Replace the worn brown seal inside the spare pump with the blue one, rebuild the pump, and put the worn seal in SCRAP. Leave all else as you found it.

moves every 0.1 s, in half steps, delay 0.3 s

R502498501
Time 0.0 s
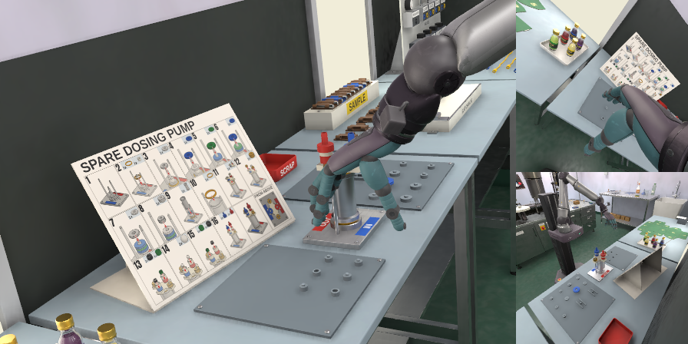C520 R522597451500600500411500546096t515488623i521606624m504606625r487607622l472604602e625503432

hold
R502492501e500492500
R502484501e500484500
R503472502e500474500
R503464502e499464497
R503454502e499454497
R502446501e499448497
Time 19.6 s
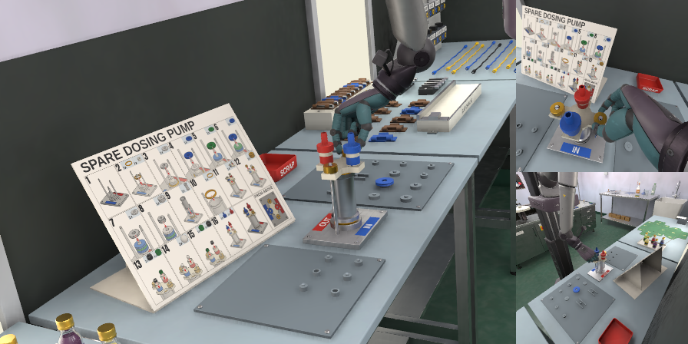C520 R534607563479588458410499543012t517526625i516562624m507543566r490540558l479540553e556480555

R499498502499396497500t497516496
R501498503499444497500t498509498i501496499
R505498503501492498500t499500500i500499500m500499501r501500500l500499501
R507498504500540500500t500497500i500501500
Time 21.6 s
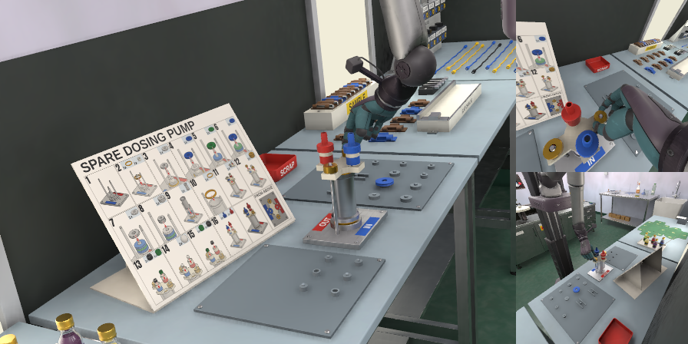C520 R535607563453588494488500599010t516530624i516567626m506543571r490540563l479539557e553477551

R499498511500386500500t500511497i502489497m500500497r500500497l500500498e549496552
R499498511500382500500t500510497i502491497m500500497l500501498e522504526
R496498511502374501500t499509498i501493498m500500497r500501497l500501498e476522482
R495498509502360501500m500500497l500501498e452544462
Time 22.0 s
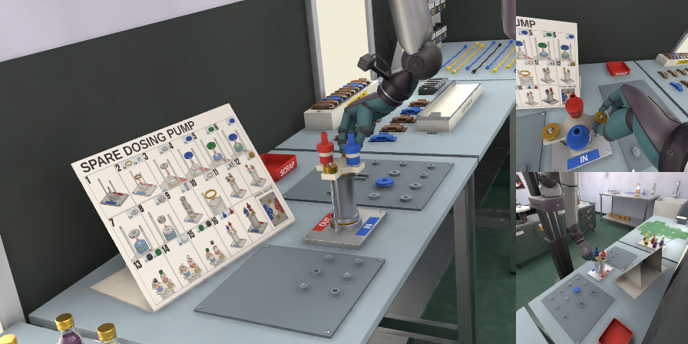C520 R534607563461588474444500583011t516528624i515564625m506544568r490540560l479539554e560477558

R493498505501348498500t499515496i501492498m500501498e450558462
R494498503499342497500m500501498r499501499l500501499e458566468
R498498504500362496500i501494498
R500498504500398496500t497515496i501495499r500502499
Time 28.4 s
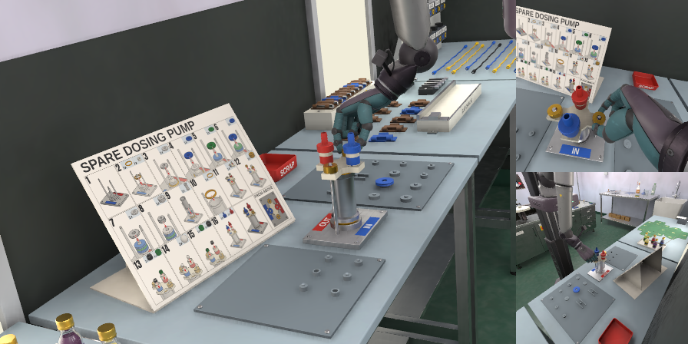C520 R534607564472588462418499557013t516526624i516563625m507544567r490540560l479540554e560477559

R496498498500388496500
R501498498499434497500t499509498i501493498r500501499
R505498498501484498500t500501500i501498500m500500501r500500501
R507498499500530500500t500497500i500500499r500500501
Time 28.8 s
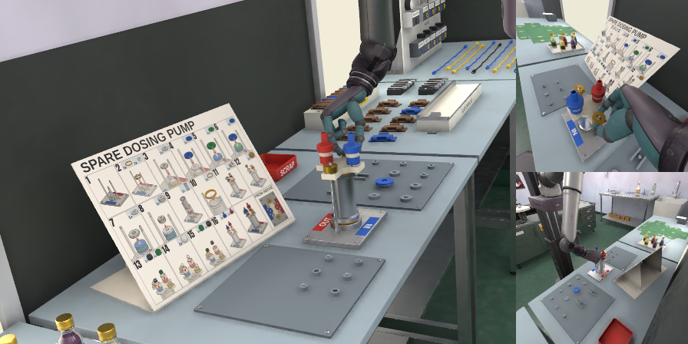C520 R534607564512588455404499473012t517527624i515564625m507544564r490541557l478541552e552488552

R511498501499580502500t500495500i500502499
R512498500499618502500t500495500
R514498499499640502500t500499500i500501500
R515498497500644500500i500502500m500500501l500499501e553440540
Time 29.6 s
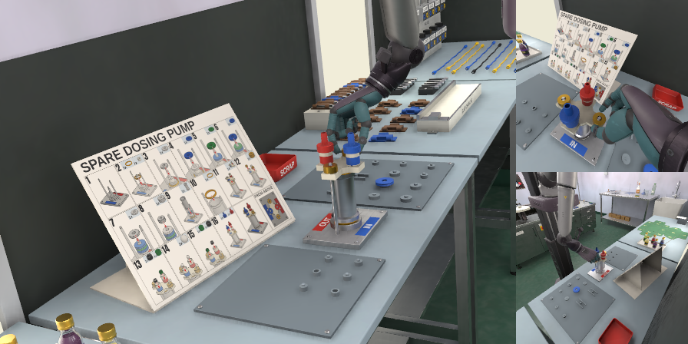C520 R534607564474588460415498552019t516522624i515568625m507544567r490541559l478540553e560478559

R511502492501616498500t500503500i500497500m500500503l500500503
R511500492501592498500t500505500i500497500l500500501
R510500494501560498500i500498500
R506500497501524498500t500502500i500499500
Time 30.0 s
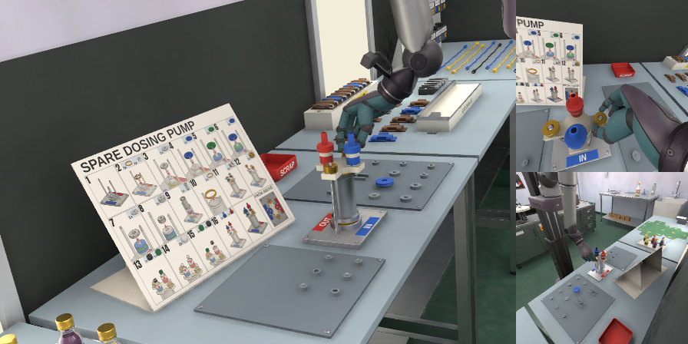C520 R534607564455588483465500594016t515523624i515566626m506543574r490540566l479539560e557477554

R504500500503498499500t500504499i501493498m500500499r500500499l500500499
R502500505502462501500t500509498i501487497m500500497r500500497l501500497
R500498509502428501500t501512496i502484495
R497498510499402502500m500500497r500500497l501501497
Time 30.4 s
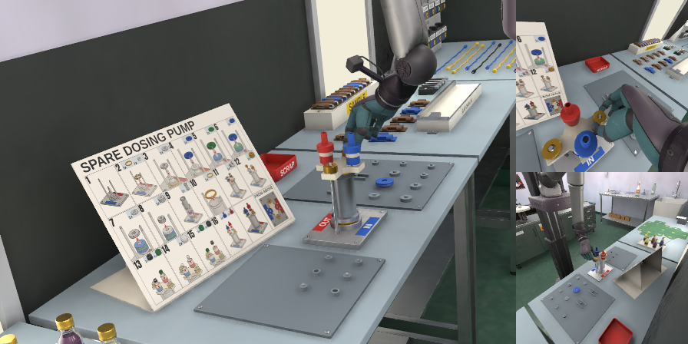C520 R535607563453588494488500599013t516527624i515567626m507543574r490540566l479539560e553477550

R497498510499390502500t500514497i502485496m500500497r500500497l501500497e554494559
R497498510500384500500m500500497r500500497l500500498e528500531
R495498509502378501500i502487497m500500497r500500497l500500498e480520487
R493498505503364499500t501514496i502489496m500500497r500500497l500500498e454540463
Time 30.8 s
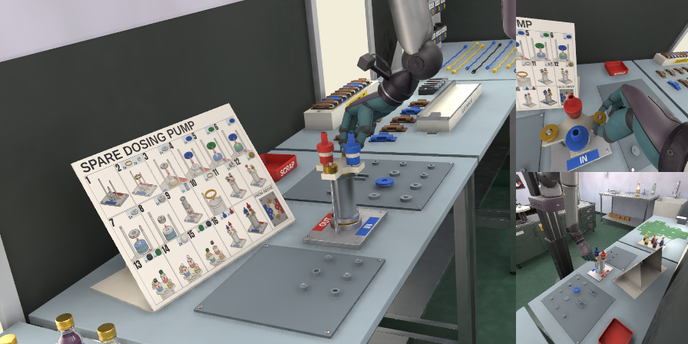C520 R534607564458588478453500588012t515527624i515564625m507544571r490540562l479539556e557477555

R492498502501352498500t500512497i501493498m500500497l500501498e449558461
R491498500499344497500t499509498i501496499m500500497r499501498l500501498
R495498497499356497500t499511498i501495499m500500497
R499498497499394497500t499513497i501493498m500501498r500501499l500501499
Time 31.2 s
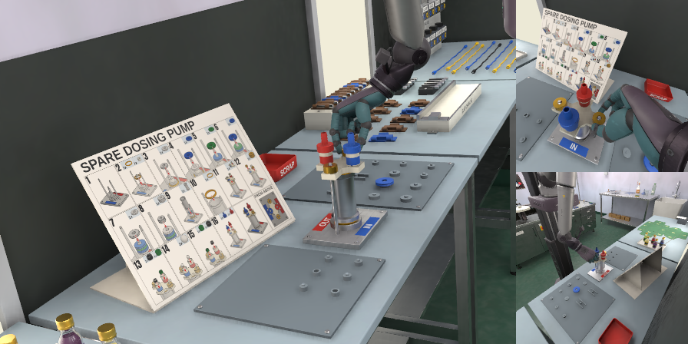C520 R534607564486588456404498528013t516525625i515562625m507544566r491540558l479540553e556481555

R501498498499434497500t498512497r500502499
Rt498509498i501492498l500501499
R503498499500486500500t498507498i501492498
Rt499507498r500501500
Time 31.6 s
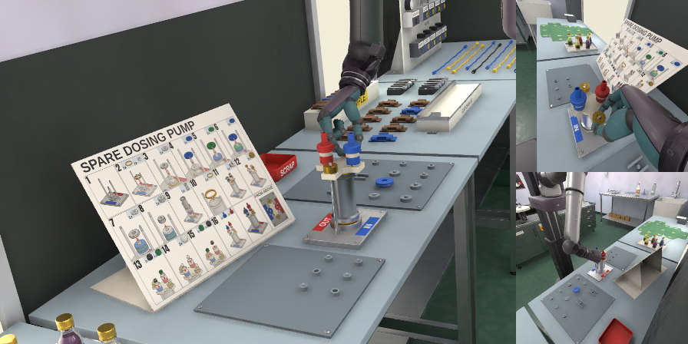C520 R534607564515588455406499467012t517527624i515564626m507544563r490541557l479541552e551489552

hold
Rt500508498i502490497
Ri502491497
R504498502500514500500t500503499i501496499
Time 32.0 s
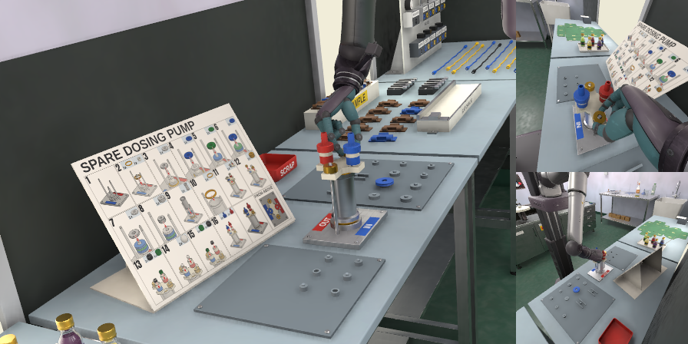C520 R534607564520588457409500458012t516528624i515565626m507545563r490542556l478541551e550491551

R504498500500532500500t500499500i500501500
R508498502500570500500t500497500i499503500
R511498501500608500500t500496500i499504500
R514498499500630500500
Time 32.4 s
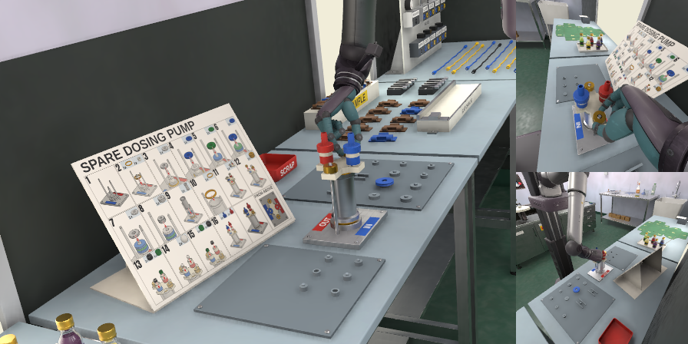C520 R534607564517588456407500464014t516527624i515566626m507545563r490543556l478541551e551490551

R515498497500636500500i500502500
R516498495500634500500t500501500i500502500m500499503r500499502l500499501
R515500492498630499500t500501500m500499505r500500503l500500503e515470506
R514500492499626497500t500503500i501495500m499499510r500498509l501498508
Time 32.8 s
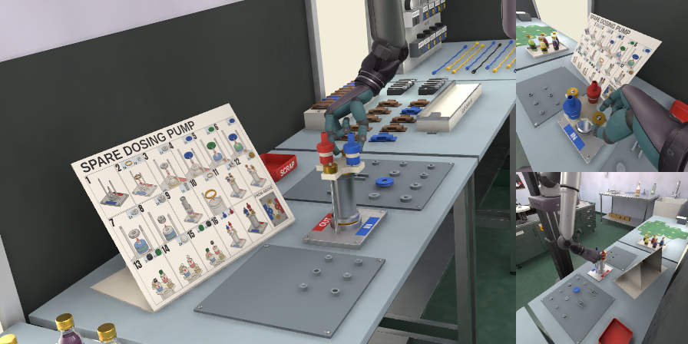C520 R534607564487588454403499526019t515523624i514570626m507545563r490543556l478541551e556481555

R512500491499622497500t500504500
R512500491501618498500i500494500
R512502491501608498500t500501500i500498499
R508502493501576498500t500504499i500495498m500500499r500500499
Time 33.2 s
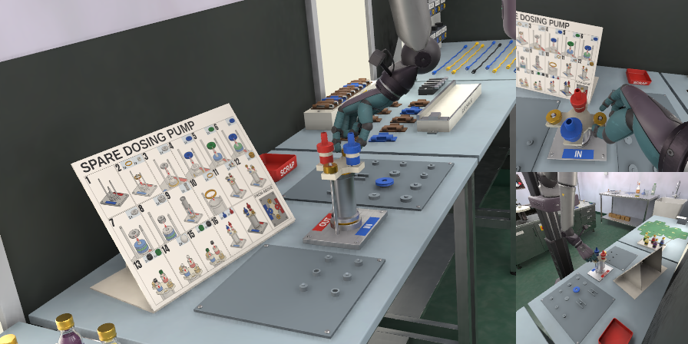C520 R534606564462588470437500578016t515524624i515569626m506543571r490541563l479540557e557477556

R506500497t501510498i502490497m500500497r500500497l500500498
R507500499501510498500t501512497i502486496
R505498503500482500500m500500497r500500497l501500497
R502498508500446500500t500511497i501486496m500500497r500500497
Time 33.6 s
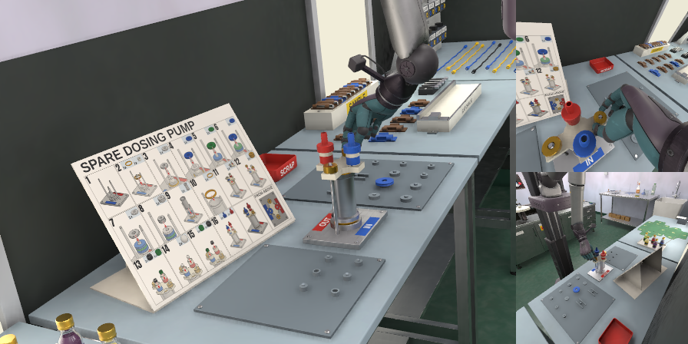C520 R535607563453588494488500599012t515527624i516566625m506543572r490540565l479539559e551477547

R500498509500414500500m500500497r500500497l501501498e537504550
R499498511502392501500m500500497r500500497l500500498e545500559
R499498511502382501500t500512497m500500497l500500498e532506542
R497498510502376501500i502488497m500500497r500501497l500500498e497522505
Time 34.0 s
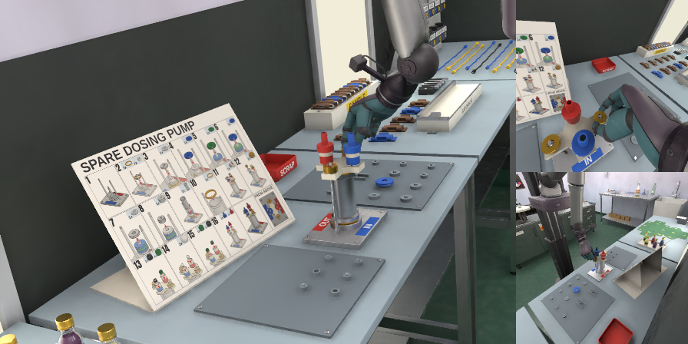C520 R534607563456588484467500595011t516528624i515565625m506543569r490540561l479539555e554477551

R495498509500368500500e476536485
R494498506500358500500i502490497m500501498l500501498e471550482
R494498503499348497500t499514496m500501498r499501499e471560482
R495498502499346497500
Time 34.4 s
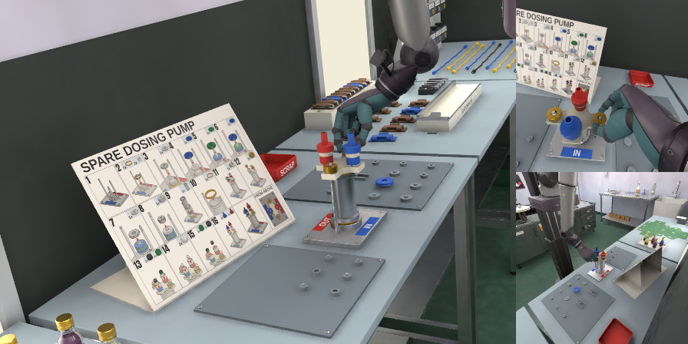C520 R534607564473588461416499555012t517526624i516562625m506543565r491541558l479540553e555479554

R497498501500372496500
R502498501501412498500t499513497i501493498m500501499r500501499l500501500
R505498503501464498500t499505499i500497499m500501500
R507498504500508500500t500498500i500499500m500500501r500499500l500499500
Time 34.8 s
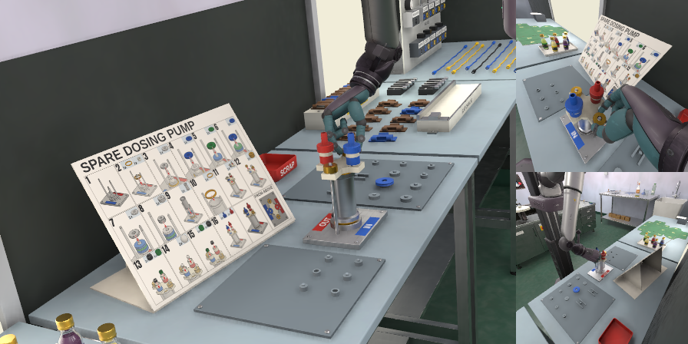C520 R534607563509588454402499479013t517525624i516562625m506544563r490542557l479541552e551489551

R511498504500560500500t500496500i500502500m500499501r500499501l500499500
R514498503500604500500
R515498501500634500500e526440519
R517498498500646500500t500500501e533440523
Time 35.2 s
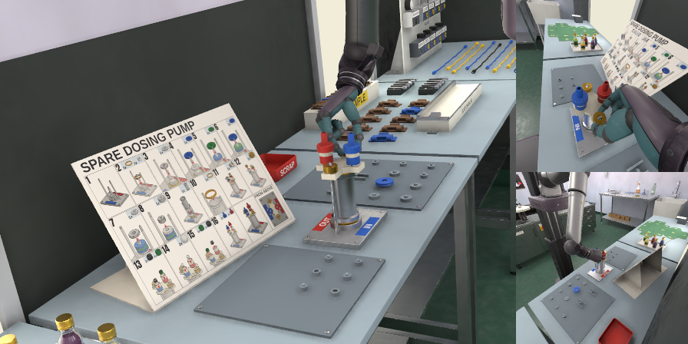C520 R534607564512588454404499474016t517524624i516565625m506545564r490541557l478540551e550489551

R516500495500642500500t499501500i500502500m500500502r500500502l501500502e550444541
R517500493499632497500i500504500m500500506r500499504e538460530
R516500491497624496500t498507500i499499501m500499510r500499508l501499508e505478498
R513500489497620496500t499506500
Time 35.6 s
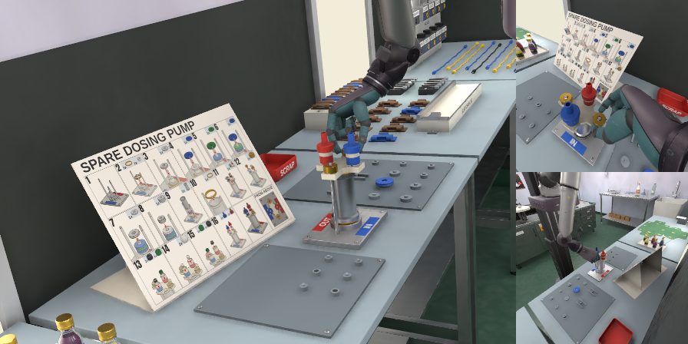C520 R534607564476588459412498547018t517522625i516565625m506544564r490541558l478540552e556480555

R510500490499618497500t499505500
R509500491501602498500t500504499i500498499l500500501
R510500494503570499500t501508498i501492497m500501498r500500498l500500498
R508500498503534499500t502510497i502489496m500500497r500500497
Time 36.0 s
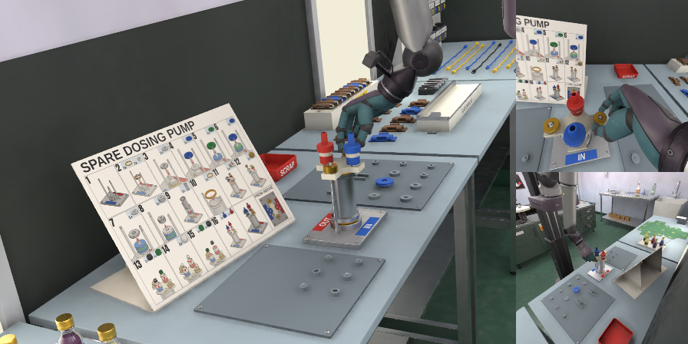C520 R534606563456588481461501592013t515526625i515566626m506543574r490540565l479539560e555477553

R508500502501504498500t501511497i502487496m500500497r500500497l501500497
R506498506500474500500m500500497r500500497
R502498508500440500500i501487496m500500497r500500497l501501498
R500498512502410501500m500500497r500500497l500500498
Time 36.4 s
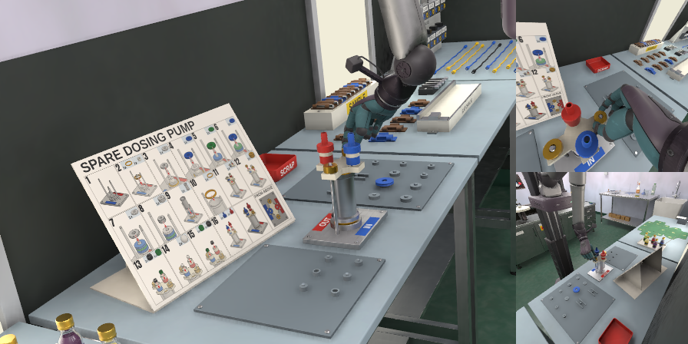C520 R535607563453588495488500599011t516529624i516566625m506543571r490540563l479539557e551477548

R499498511501390503500m500500497r500500497l500500498e548498558
R498498512501380503500e528506536
R498498512502374501500t499512497i502489497m500500497r500501498l500501498e486524492
R497498510500364500500e463538471
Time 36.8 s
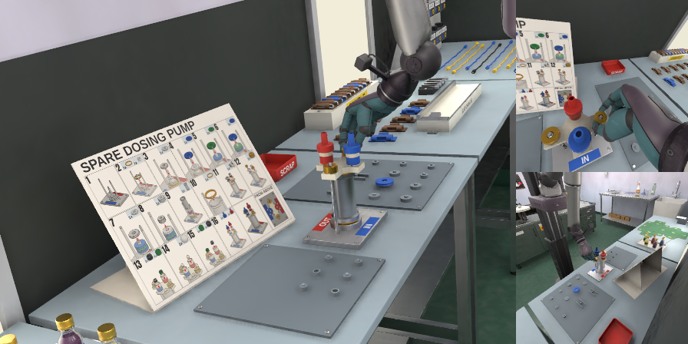C520 R534607563457588480458500591011t516528624i515565625m507543568r490540560l479540555e555477552

R494498506501352498500i501492498m500501497r500501498l500501498e460552469
R494498503501344498500t498514496e464564474
R496498503502348496500r499501499l500501499
R498498504500382496500i501494498l500501499
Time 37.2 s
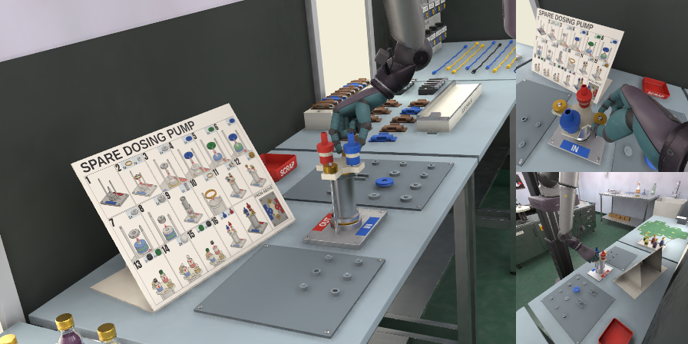C520 R533607563483588456406498533012t517525625i516562624m507544564r490541557l479541552e554482553

R503498504500426496500t498510498i501495499r500501500
R504498505501478498500t499502500i500498500r501500500
R509498505500522500500t500498500i500501500l500499501
R511498506500574500500t500496500i500502500r500499500
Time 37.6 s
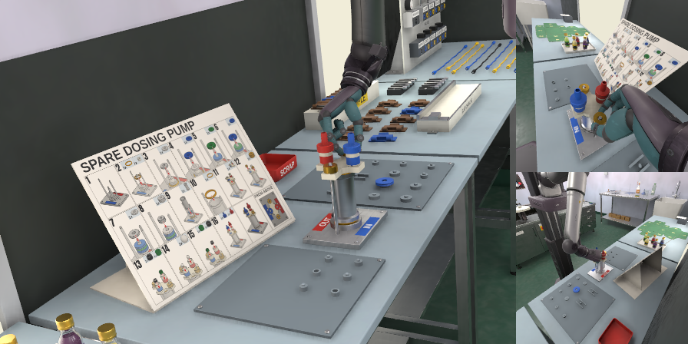C520 R534607563514588455405499470013t517526624i516563624m507545563r490542556l478542551e550489550

R514498503500614500500
R516496500500638500500e525440516
R517498498500646500500t499499500i500502500m500499502r500500502l501500501e542438532
R518498496501640498500t499500500i500503500m500499505r500499504l501498503e548446538
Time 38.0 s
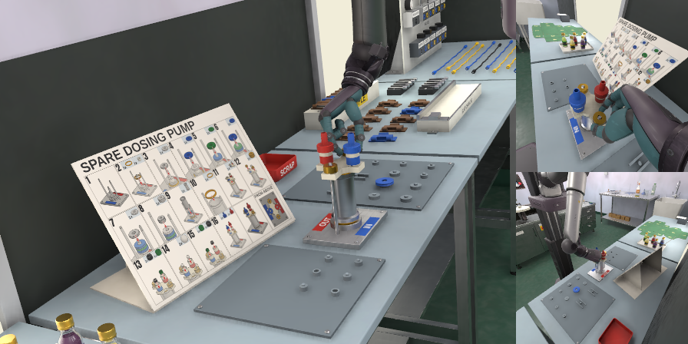C520 R534607564502588453400499494017t518523625i516565625m507545563r490541557l478541552e552486552

R517500493499632497500t498501500i499503500m500499507e528464520
R516500491497624496500t498506500i499497501m500500509r500500507l500499506
R513500489499618497500i500497501l500500505
R510500490501616498500t499506500i500496500
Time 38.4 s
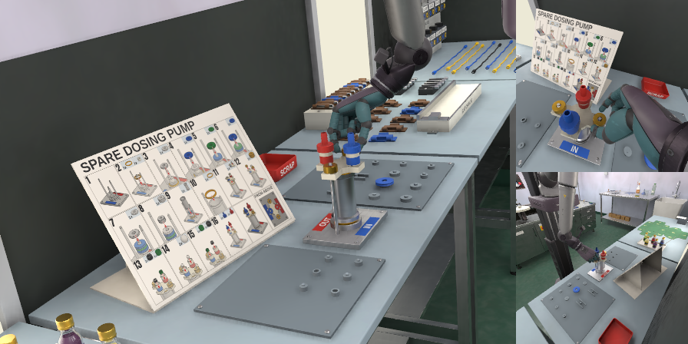C520 R534606564467588465425499566019t516522625i515568625m507543568r491540560l479539554e558477556

R509500491501592498500t501504499i501497499
R509500496501560498500t501509497i501492497m500500497r499500498l501501498
R509500500500524500500t502511497i502488496r499500497
R508500502500498500500t501511497i502486496m500500497l501500497
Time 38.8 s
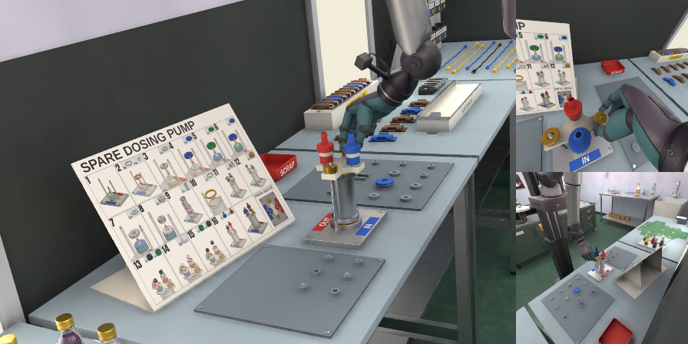C520 R534606563454588489478500598013t515527625i515566626m507544574r491541566l478539559e553477549

R505498507502464501500m500500497r500500497l500500498
R501498510502428501500m500500497l500500498
R500498512502402501500m500500497r500500497l500500498e543498555
R500498512500386500500t499511497m500500497r500501497l501501498e545498554
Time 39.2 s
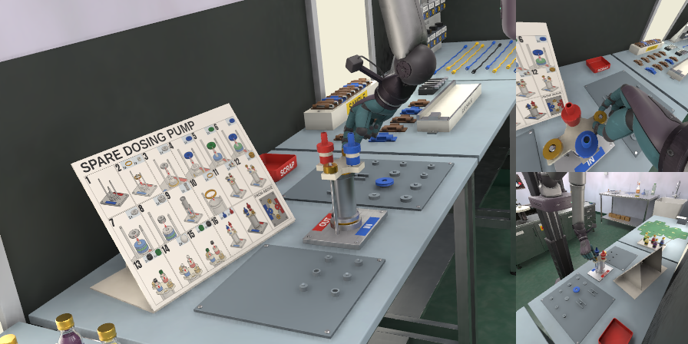C520 R535607563453588492483500599011t516529624i516566625m507544570r490540562l479540556e552477549

R499498511500380500500e515510522
R496498511502372501500i501489497m500500497r500501497l500501498e476530482
R495498509500360500500e460548469
R494498506501348498500e460558469
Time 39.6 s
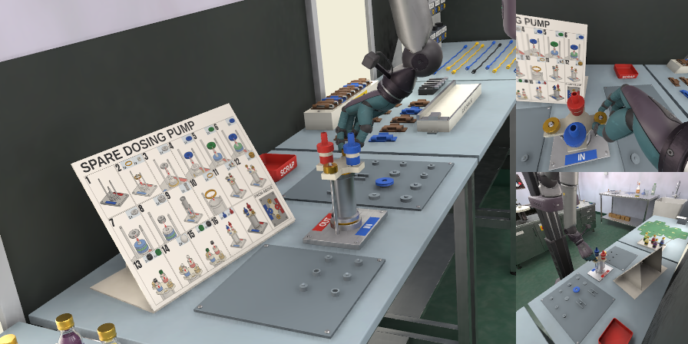C520 R534607564464588469433500575012t516527624i516563625m507544566r490541559l479541554e558477556

R494498503499342497500t498515496i501492497m500501498r500501499l500501498e464572474
R496498503499356497500i501493498
R501498503500394496500r500501499
R503498504501434498500
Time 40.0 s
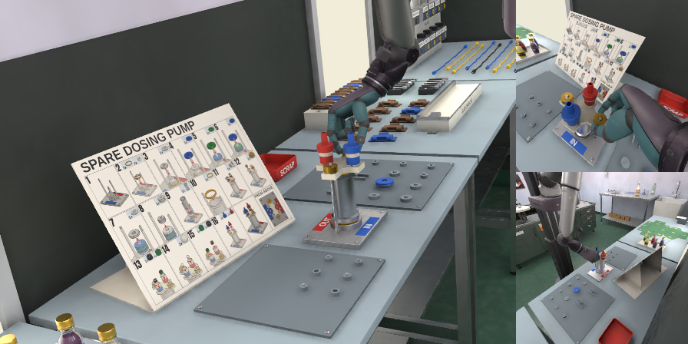C520 R533607563491588454401498516013t517525625i516561625m507544564r490541557l478541552e553483552

Rt497515496
Ri502490497
hold
R503498504
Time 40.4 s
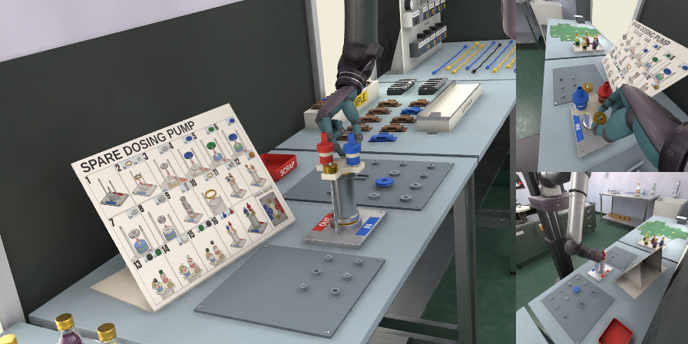C520 R534607563518588456408499460012t517527624i515563625m507545563r490543556l478542551e549492549

hold
R503498504501500498500t497511497i501491497
R504498505501514498500t499504499i500497499
R506498506501534498500t500499500i500501500
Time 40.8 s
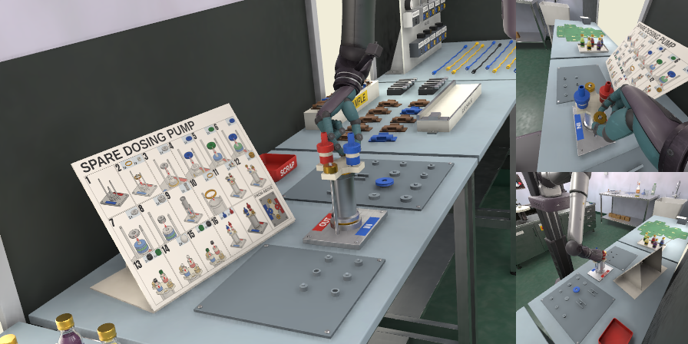C520 R534607563519588457409499459012t517527624i516564625m507545563r490543556l478542551e549492549

R509498505500572500500t500497500i500503500
R511498504502610501500t500497500i500503500
R516498500500636500500t500498500
R517498498500646500500e540434531
